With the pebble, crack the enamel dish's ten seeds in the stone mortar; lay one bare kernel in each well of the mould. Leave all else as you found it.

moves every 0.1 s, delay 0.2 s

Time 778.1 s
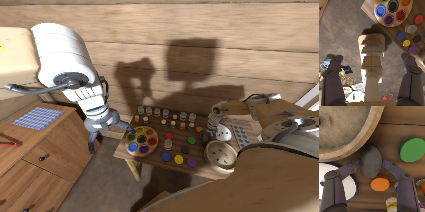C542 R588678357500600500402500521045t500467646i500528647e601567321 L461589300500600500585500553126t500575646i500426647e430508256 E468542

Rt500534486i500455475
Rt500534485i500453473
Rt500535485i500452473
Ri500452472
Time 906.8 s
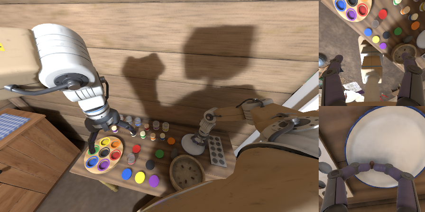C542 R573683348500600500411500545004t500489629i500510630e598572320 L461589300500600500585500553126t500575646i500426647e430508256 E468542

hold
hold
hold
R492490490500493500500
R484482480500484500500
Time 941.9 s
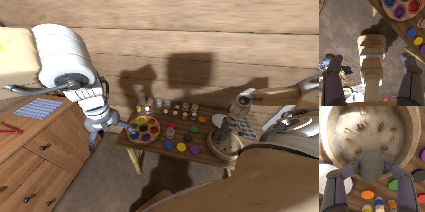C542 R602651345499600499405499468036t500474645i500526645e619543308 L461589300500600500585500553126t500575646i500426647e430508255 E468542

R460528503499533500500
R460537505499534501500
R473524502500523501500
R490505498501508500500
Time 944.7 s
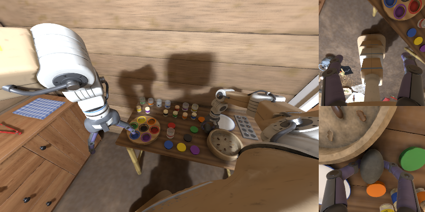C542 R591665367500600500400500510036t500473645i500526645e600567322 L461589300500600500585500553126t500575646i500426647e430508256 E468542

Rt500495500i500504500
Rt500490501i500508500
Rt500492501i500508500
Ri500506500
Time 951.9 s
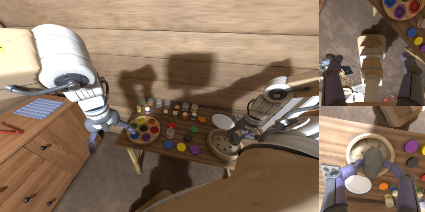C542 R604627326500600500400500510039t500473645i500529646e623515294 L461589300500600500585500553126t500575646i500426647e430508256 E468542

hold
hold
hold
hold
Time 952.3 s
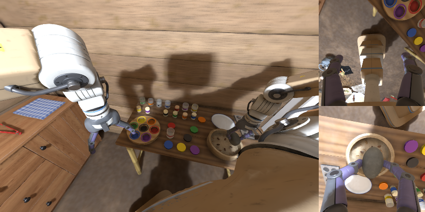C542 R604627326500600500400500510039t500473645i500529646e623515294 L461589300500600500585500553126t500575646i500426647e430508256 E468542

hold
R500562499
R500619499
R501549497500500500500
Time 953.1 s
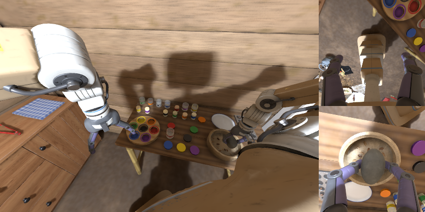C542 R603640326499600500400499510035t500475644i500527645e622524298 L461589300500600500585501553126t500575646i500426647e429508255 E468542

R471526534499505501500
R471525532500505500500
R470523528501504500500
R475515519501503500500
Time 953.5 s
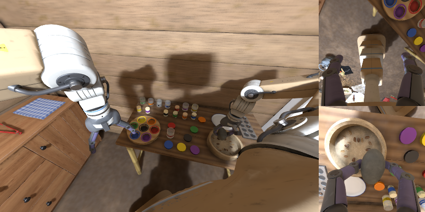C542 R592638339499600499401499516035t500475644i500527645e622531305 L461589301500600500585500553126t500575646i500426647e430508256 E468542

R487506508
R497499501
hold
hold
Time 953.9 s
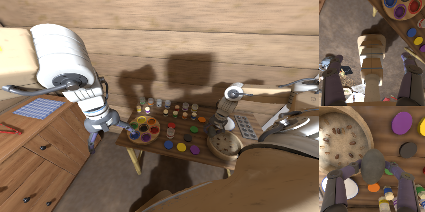C542 R584644346499600500402499520035t500475644i500527645e617548312 L461589300500600500585500553126t500575646i500426647e430508256 E468542

hold
hold
hold
hold
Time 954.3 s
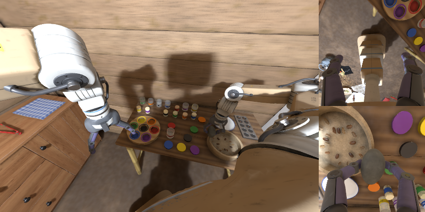C542 R584644346499600500402499520035t500475644i500527645e617548312 L461589300500600500585500553126t500575646i500426647e430508256 E468542

hold
hold
hold
hold
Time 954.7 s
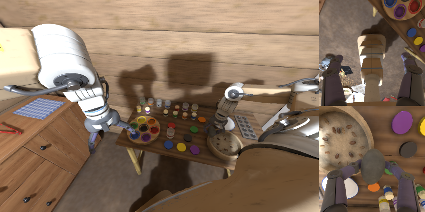C542 R584644346499600500402499520035t500475644i500527645e617548312 L461589300500600500585500553126t500575646i500426647e430508256 E468542

hold
hold
hold
hold
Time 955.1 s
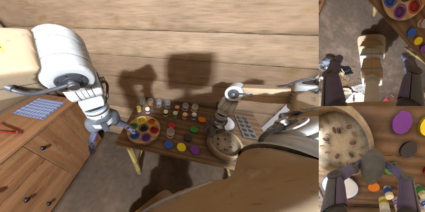C542 R584644346499600500402499520035t500475644i500527645e617548312 L461589300500600500585500553126t500575646i500426647e430508256 E468542

R503498510
R508499524500498500500
R512504536500496499500
R514511542500495499500
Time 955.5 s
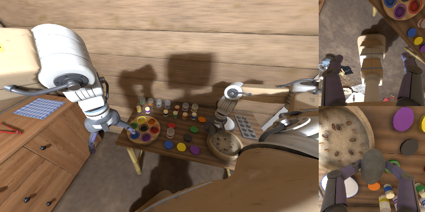C542 R585644350499600500402499519035t500475644i500527645e616549313 L461589300500600500585500553126t500575646i500426647e430508256 E468542

R512522535501495500500
R508530524501496500500
R504531511501498499500
R501529503
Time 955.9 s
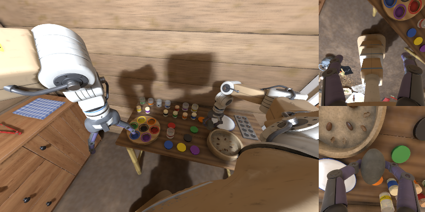C542 R591652365499600499401499513035t500475644i500527645e608560318 L461589300500600500585500553126t500575646i500426647e430508256 E468542

R500522499
R500515498t500524491i500463484
R500506498t500508498i500486497
Rt500499500i500501500
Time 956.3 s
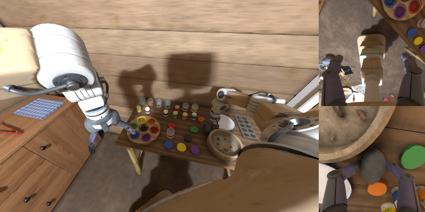C542 R591664368499600499401499511035t500475644i500527645e600568321 L461589300500600500585500553126t500575646i500426647e430508256 E468542

Rt500497500i500503500
Rt500496500i500505500
Rt500490501i500509501
Rt500488501i500509501
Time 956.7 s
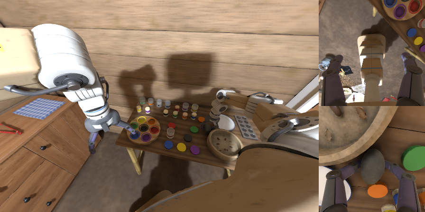C542 R592666368500600500401500511041t500472645i500529645e599569322 L461589300500600500585500553126t500575646i500426647e430508256 E468542

Rt500487501i500506501
R500499497t500491500i500504501
Rt500494500
R499497498t500499500i500503501
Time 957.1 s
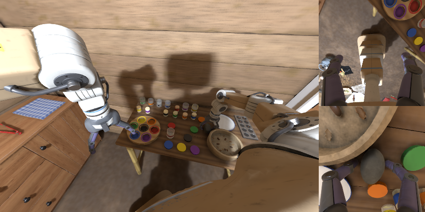C542 R592665368500600500401500511060t500460646i500536646e599569322 L461589300500600500585500553126t500575646i500426647e430508256 E468542

R498490497t500504500
R497483497
R499486497t500504500i500499500
R500493498
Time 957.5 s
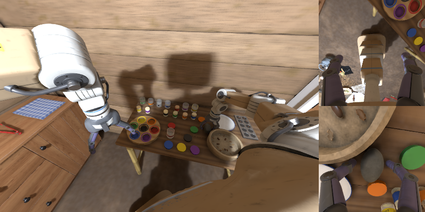C542 R591663368500600500401500511063t500459646i500539647e600568321 L461589300500600500585500553126t500575646i500426647e430508256 E468542

hold
R499498498
hold
Rt500505500i500495500
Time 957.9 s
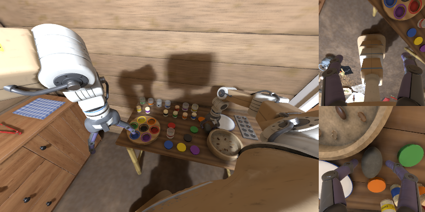C542 R591661368500600500401500511060t500461646i500538647e601566321 L461589300500600500585500553126t500575646i500426647e430508256 E468542

hold
Rt500505500i500495500
Rt500505500i500495500
Rt500505500i500495500
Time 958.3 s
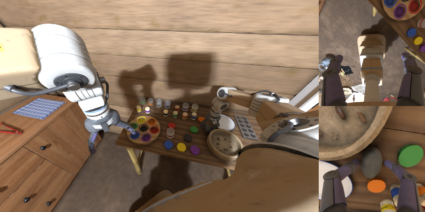C542 R591661368500600500401500511053t500465646i500535647e601566321 L461589300500600500585500553126t500575646i500426647e430508256 E468542

Rt500505500i500495500
Rt500499500i500495500
Rt500501500i500499500
Rt500513496i500480494
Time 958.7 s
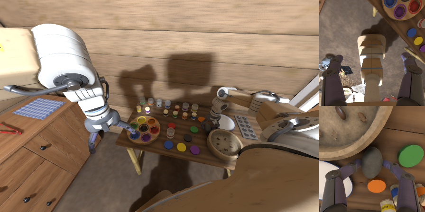C542 R591661368500600500401500511044t500470646i500530647e601566321 L461589300500600500585500553126t500575646i500426647e430508256 E468542

Rt500528490i500463484
Rt500536484i500451473
hold
Rt500535485
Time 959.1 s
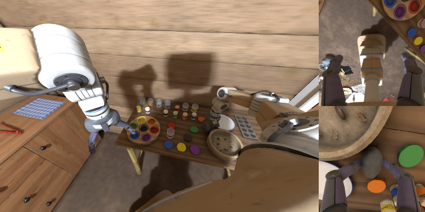C542 R591661368500600500401500511040t500471645i500528646e601566321 L461589300500600500585500553126t500575646i500426647e430508256 E468542

Rt500534485i500451473
hold
hold
hold
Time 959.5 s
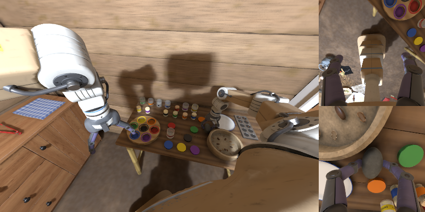C542 R591661368500600500401500511039t500472645i500528646e601566321 L461589300500600500585500553126t500575646i500426647e430508256 E468542

hold
R499496498
hold
hold
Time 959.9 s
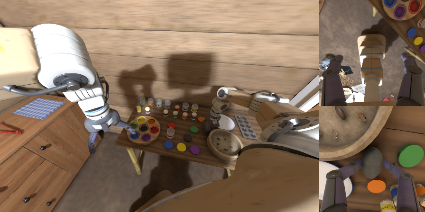C542 R591661368500600500401500511039t500472645i500528646e601566321 L461589300500600500585500553126t500575646i500426647e430508256 E468542

hold
R500495498
R500484497500502500500
R500470496500506500500
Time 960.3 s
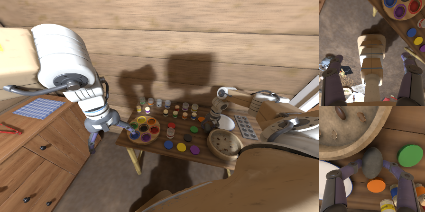C542 R591661368500600500401500511039t500472645i500528646e601566321 L461589300500600500585500553126t500575646i500426647e430508256 E468542

R500457492500517500500
R501449487500527500500e519472493
R503451480500534500500e521466491
R504456472500538500500
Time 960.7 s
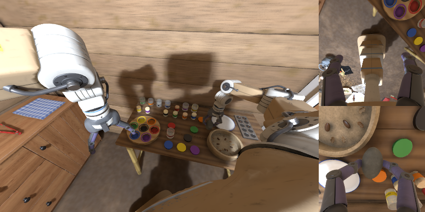C542 R591647366500600500404500529039t500472645i500528646e606560319 L461589300500600500585500553126t500575646i500426647e430508256 E468542

R505465464500539501500
R506473458499538501500
R507481456499533501500
R506489459499526501500
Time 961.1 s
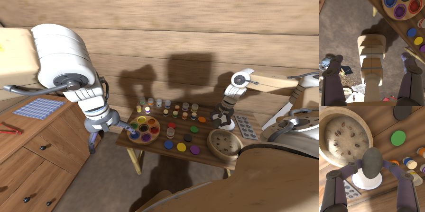C542 R593630354501600501435499576039t500472645i500528646e617544312 L461589300500600500585500553126t500575646i500426647e430508256 E468542

R504494465499520501500
R503497473499513501500
R502498485
hold
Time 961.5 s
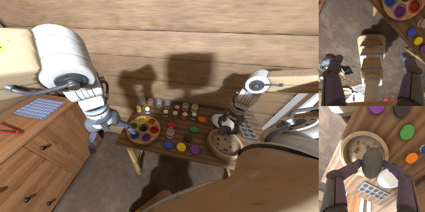C542 R595627338500600501466499594039t500472645i500528646e623529302 L461589300500600500585500553126t500575646i500426647e430508257 E468542

hold
R499497498
R499497498500501500500
hold
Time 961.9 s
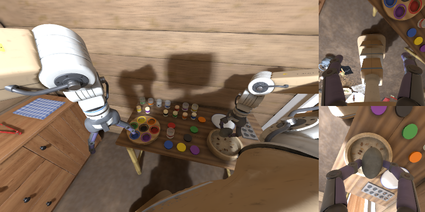C542 R596627336500600500468500595039t500472645i500528646e624527300 L461589300500600500585500553126t500575646i500426647e430508256 E468542

hold
hold
hold
R500499499
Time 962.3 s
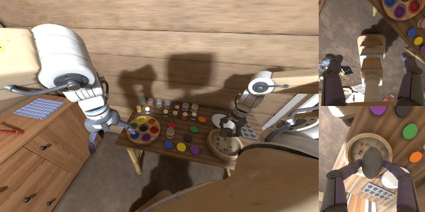C542 R596626336500600500469500595039t500472645i500528646e624527300 L461589300500600500585500553126t500575646i500426647e430508256 E468542

hold
R500498499
hold
hold
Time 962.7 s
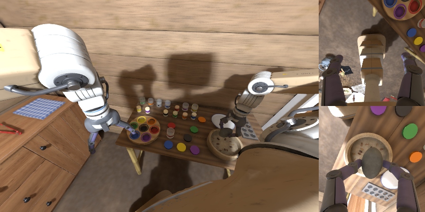C542 R596627336500600500469500595039t500472645i500528646e624527300 L461589300500600500585500553126t500575646i500426647e430508256 E468542

hold
hold
hold
hold
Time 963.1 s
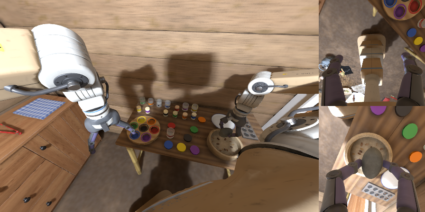C542 R596627336500600500469500595039t500472645i500528646e623527300 L461589300500600500585500553126t500575646i500426647e430508256 E468542

hold
hold
R499569500
R499618499
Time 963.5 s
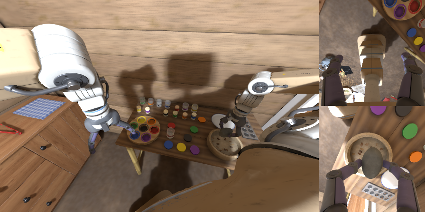C542 R596627336500600500469500595039t500472645i500528646e623527300 L461589300500600500585500553126t500575646i500426647e430508256 E468542

R501526497
R500412497501497500500
R494417500502482499500
R487480506501464499500
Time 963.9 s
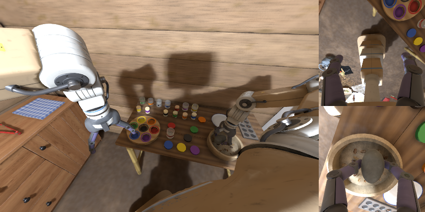C542 R595644336499600499468500595036t500474644i500527646e620540306 L461589300500600500585500553126t500575646i500426647e430508255 E468542

R483519515499456500500
R483526517499454500500
R483524515500454499500
R483521512501456499500
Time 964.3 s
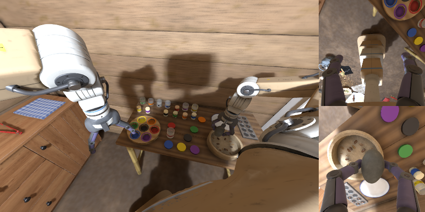C542 R590636342499600500425500566036t500474644i500527646e621536307 L461589301500600500585500553126t500575646i500426647e430508257 E468542

R488512506501472500500
R495501500501490500500
hold
hold
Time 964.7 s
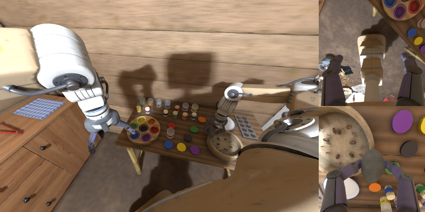C542 R584644346500600500402500520036t500474644i500527646e617548312 L461589300500600500585500553126t500575646i500426647e430508256 E468542

R500498499
hold
hold
hold
